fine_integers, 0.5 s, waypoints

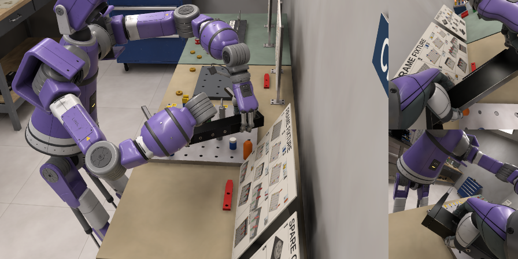R 407 -127 156, -9 14 -99, -54 83 17, 42, tips 15 22 124, 24 78 125, 6 79 125, -10 43 56. L 575 -18 156, -9 14 -99, -54 83 17, 42, tips 15 -16 125, 24 -74 125, 7 -74 125, -11 -43 56. Base. Camera 727 -1200 924, -21 81 -55, 97 22 -6
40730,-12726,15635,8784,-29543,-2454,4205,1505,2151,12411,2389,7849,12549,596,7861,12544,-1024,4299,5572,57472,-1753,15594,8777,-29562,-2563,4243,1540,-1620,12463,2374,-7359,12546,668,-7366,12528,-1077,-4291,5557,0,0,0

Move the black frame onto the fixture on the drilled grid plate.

40520,-12700,16042,8783,-29551,-2586,2754,1972,6288,10620,2187,5596,12020,538,5710,11800,-1020,4225,5648,57287,-1675,15996,8797,-29598,-2677,2785,2003,-6198,10753,2109,-4956,11843,552,-5065,11626,-1080,-4294,5549,2463,-255,2876
